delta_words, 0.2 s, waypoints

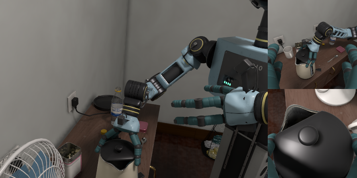R -9 501 559, -19 82 -54, -94 0 33, 112, tips 19 -67 130, 19 71 128, -19 66 131, -19 -63 132. L 161 230 444, -65 35 68, 72 -1 69, 112, tips 19 66 131, 19 -66 131, -19 -66 131, -19 66 131. Camera 679, 3 42 91, 100 -8 0

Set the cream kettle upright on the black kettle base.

R left 1 up 35 away 2 tipaway 0 close 5t500525506i500461507m500458504r500543504 L left 1
